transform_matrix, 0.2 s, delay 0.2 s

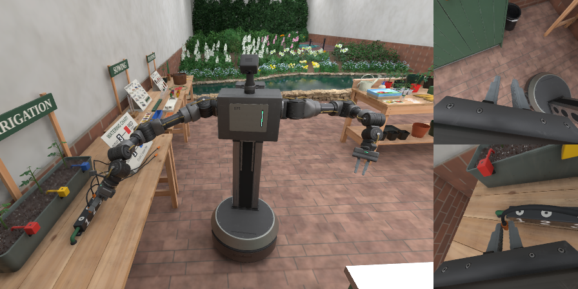R 676 -676 114, 55 -52 -66, -80 -55 -24, 14. L 259 596 116, 51 -26 -82, -46 -89 0, 24. Base. Camera 1316 23 831, -86 -15 -48, -16 99 -3
right matrix: 0.239 -0.800 0.551 0.676 -0.656 -0.551 -0.516 -0.676 0.716 -0.238 -0.656 0.114; gripper: 0.014
left matrix: 0.727 -0.462 0.508 0.259 -0.381 -0.887 -0.262 0.596 0.572 -0.003 -0.820 0.116; gripper: 0.024
base: 0.000 0.000 0.000

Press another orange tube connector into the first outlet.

right matrix: 0.433 -0.763 0.480 0.689 -0.526 -0.647 -0.552 -0.691 0.732 -0.013 -0.681 0.104; gripper: 0.000
left matrix: 0.727 -0.463 0.508 0.259 -0.381 -0.887 -0.263 0.597 0.572 -0.003 -0.820 0.116
